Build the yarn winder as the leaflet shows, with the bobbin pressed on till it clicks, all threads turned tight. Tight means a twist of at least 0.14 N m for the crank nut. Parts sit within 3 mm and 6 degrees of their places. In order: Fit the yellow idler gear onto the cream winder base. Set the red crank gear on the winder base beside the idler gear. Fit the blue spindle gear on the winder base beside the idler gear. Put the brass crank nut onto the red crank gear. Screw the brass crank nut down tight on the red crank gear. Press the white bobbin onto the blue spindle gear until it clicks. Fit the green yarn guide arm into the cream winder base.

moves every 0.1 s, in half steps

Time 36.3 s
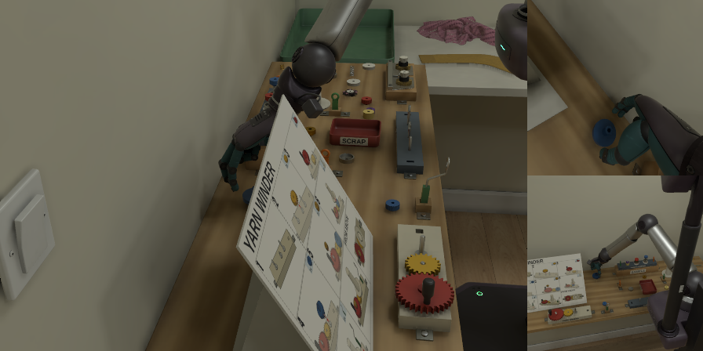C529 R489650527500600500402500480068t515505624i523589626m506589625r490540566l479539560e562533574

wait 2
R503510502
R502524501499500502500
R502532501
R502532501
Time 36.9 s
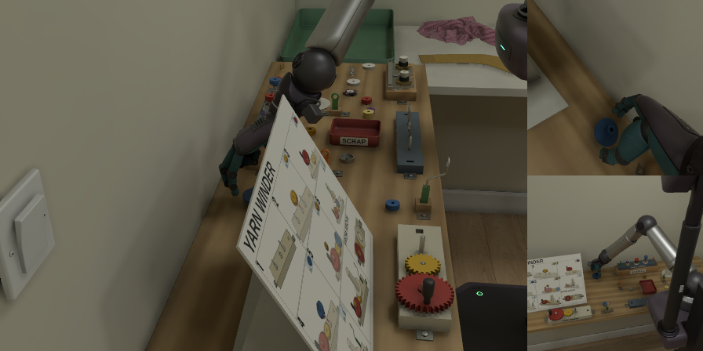C529 R489653527500600500402499480068t515505624i523589626m506589625r490540566l479539560e561535572

R502524504
R503518502
R503510502
hold
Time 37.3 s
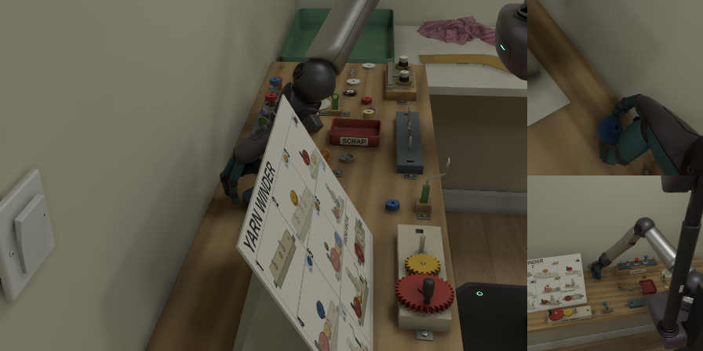C529 R489657527499600500402499480068t515505624i523589626m506589625r490540566l479539560e561538571

hold
hold
Rt500513500i500489500m500488500
hold
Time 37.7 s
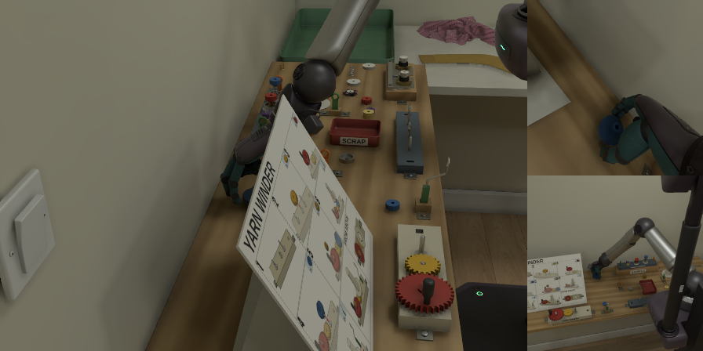C529 R489657527499600500402499480057t515511624i523583626m506583625r490540566l479539560e561538571

Rt500512500i500489500m500488500
Rt500501500i500501500m500501500
Rt500505500i500500499m500500499r500500498l500500498
Rt500506499r500500497l501500497
Rt500507499i500496499m500496499
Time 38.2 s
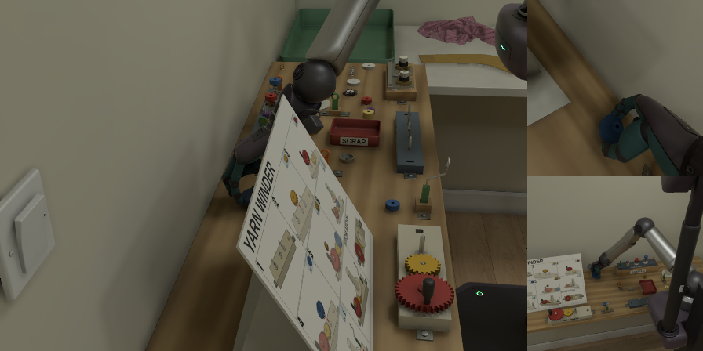C529 R489657527499600500402499480051t515515624i524581625m506581625r491540564l479539558e561538571

Ri500495500m500495500r500500497l501501497
Rr500500497
Rt500507500l500500498
Rr499500497l500500498
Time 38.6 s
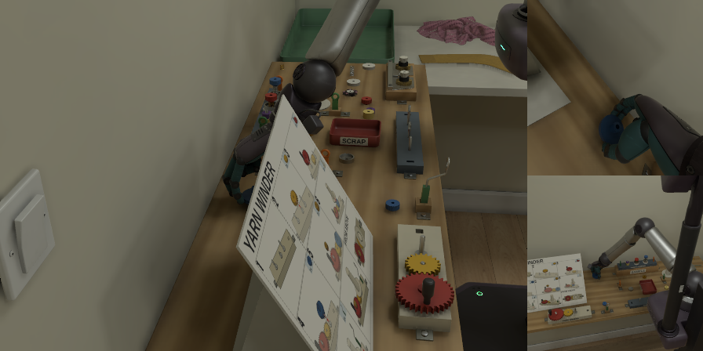C529 R489657527499600500402499480050t515514624i524580625m506579625r491540561l479540555e561538571

Rr499501498
R502492501
R502482501t501508499r500501499l500501499
R510464499
